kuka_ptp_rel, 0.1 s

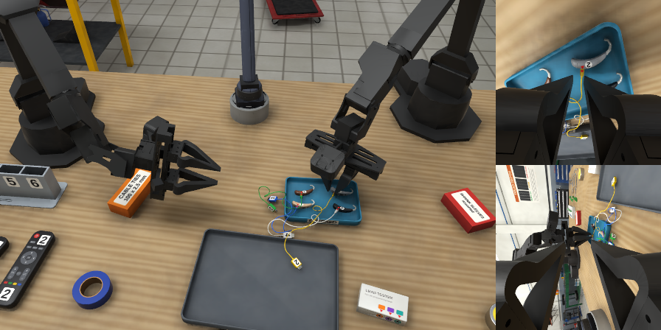R joints 36 12 130 120 53 117, 336 -95 128, 15 96 -22, 7 -24 -97, 30. L joints 53 14 111 0 46 12, 307 142 31, 10 -13 -99, 66 75 -3, 13. Camera 826 -71 633, -71 6 -71, 9 100 -1

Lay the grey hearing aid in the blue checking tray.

R: PTP_REL {A1 0.00, A2 -0.82, A3 0.24, A4 -0.30, A5 -0.54, A6 0.39}
R: GRIP(49.4)
L: PTP_REL {A1 0.15, A2 -3.89, A3 1.08, A4 -0.12, A5 0.61, A6 0.32}
L: GRIP(26.3)
